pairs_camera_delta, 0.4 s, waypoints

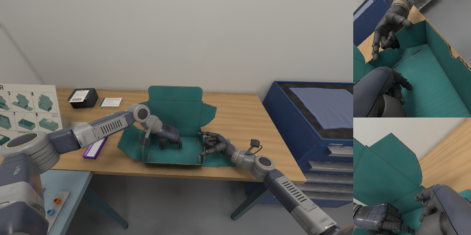R 103 108 621, -100 4 6, 2 -62 79, 71, tips 17 -12 123, 16 105 124, 6 43 74, -10 40 66, -21 39 60. L -27 138 674, -1 71 70, -100 3 -4, 43, tips 14 -9 125, 14 -90 126, 6 -44 73, -10 -40 65, -22 -40 58. Base. Camera 587, 0 -72 -70

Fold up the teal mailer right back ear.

R: position x=+2 y=+3 z=+11 rotation rx=-2.0 ry=+0.0 rz=+0.0 grip=-24 thumb thumb_x=-2 thumb_y=+17 thumb_z=+1 index index_x=-1 index_y=-17 index_z=+1 middle middle_x=+0 middle_y=+0 middle_z=-1 ring ring_x=+0 ring_y=+1 ring_z=-1 little little_x=+0 little_y=+0 little_z=+0 | L: position x=-4 y=+13 z=+12 rotation rx=-0.5 ry=-0.4 rz=+0.7 grip=+11 thumb thumb_x=+1 thumb_y=+9 thumb_z=+0 index index_x=+1 index_y=-4 index_z=+0 middle middle_x=+0 middle_y=+0 middle_z=-1 ring ring_x=+0 ring_y=+0 ring_z=-1 little little_x=+0 little_y=+0 little_z=+0 | base forward=+0 left=+0 turn_left=+0.0
